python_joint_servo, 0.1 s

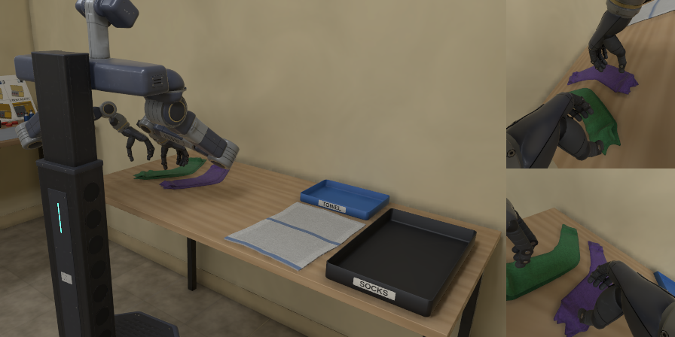R joints 12 51 -90 114 12 -109 99, 386 12 89, 7 9 -99, 97 -23 5, 52, tips 15 13 124, 21 80 125, 4 80 125, -12 81 122, -28 83 109. L joints 84 53 -94 117 72 -67 -18, 385 181 88, -4 -9 -99, -67 74 -4, 52, tips 15 -13 124, 21 -80 125, 4 -81 125, -13 -81 122, -28 -83 109. Torso joints 570. Base. Camera -1000 -1082 661, 84 44 -32, 47 -88 3
right.servo_j([0.215, 0.897, -1.577, 1.981, 0.207, -1.899, 1.730])
right.gripper.move(0.052)
right.move_thumb(0.015, 0.013, 0.124)
right.move_index(0.021, 0.080, 0.125)
right.move_middle(0.004, 0.080, 0.125)
right.move_ring(-0.012, 0.081, 0.122)
right.move_little(-0.028, 0.083, 0.109)
left.servo_j([1.469, 0.925, -1.638, 2.041, 1.250, -1.172, -0.314])
left.gripper.move(0.052)
left.move_thumb(0.015, -0.013, 0.124)
left.move_index(0.021, -0.080, 0.125)
left.move_middle(0.004, -0.081, 0.125)
left.move_ring(-0.013, -0.081, 0.122)
left.move_little(-0.028, -0.083, 0.109)
torso.move(0.570)
base.move(0.000, 0.000, 0.000)

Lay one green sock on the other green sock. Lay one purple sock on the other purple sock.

right.servo_j([0.233, 0.833, -1.666, 2.019, 0.141, -1.939, 1.809])
right.gripper.move(0.051)
right.move_thumb(0.015, 0.014, 0.124)
left.servo_j([1.491, 0.897, -1.685, 2.010, 1.237, -1.144, -0.365])
left.move_index(0.021, -0.080, 0.126)
left.move_little(-0.027, -0.083, 0.109)
